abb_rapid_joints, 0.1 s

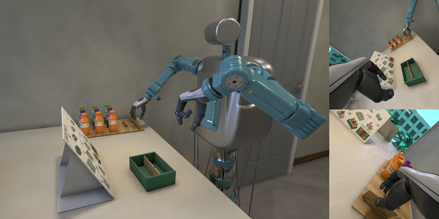R joints 49 97 -80 119 32 -24 59, 381 -441 935, 8 0 -100, 100 6 8, 24, tips 15 27 124, 21 67 126, 4 67 126. L joints 39 71 -6 98 111 -86 -41, 431 377 1171, 10 -17 -98, -49 85 -20, 17, tips 15 -24 124, 15 -70 125, 6 -43 74. Torso joints 371. Base. Camera 738 991 1408, -34 -90 -27, -94 35 2
T_ROB_R: MoveAbsJ [49.1,96.8,-80.4,119.5,32.0,-23.6,59.4], vmax, fine, tool0;
T_ROB_R: g_MoveTo 24.5;
T_ROB_R: Set_thumb [14.7,27.4,124.5];
T_ROB_R: Set_index [21.5,66.9,126.0];
T_ROB_R: Set_middle [4.4,66.9,125.8];
T_ROB_L: MoveAbsJ [39.0,70.6,-5.6,97.6,110.6,-85.8,-40.5], vmax, fine, tool0;
T_ROB_L: g_MoveTo 17.3;
T_ROB_L: Set_thumb [15.2,-24.1,124.1];
T_ROB_L: Set_index [15.0,-69.7,125.3];
T_ROB_L: Set_middle [6.1,-43.2,73.8];
Set_torso [371.5];
Set_base [0.0,0.0,0.0];

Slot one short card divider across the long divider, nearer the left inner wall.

T_ROB_R: MoveAbsJ [48.7,94.1,-83.0,117.0,25.3,-22.6,64.8], vmax, fine, tool0;
T_ROB_R: g_MoveTo 11.9;
T_ROB_R: Set_thumb [14.7,33.4,124.5];
T_ROB_R: Set_index [21.5,58.9,126.0];
T_ROB_R: Set_middle [4.4,61.0,125.8];
T_ROB_L: Set_thumb [15.1,-24.4,124.1];
T_ROB_L: Set_index [14.8,-69.6,125.2];
T_ROB_L: Set_middle [5.9,-43.6,73.8];
Set_base [0.0,0.3,0.0];
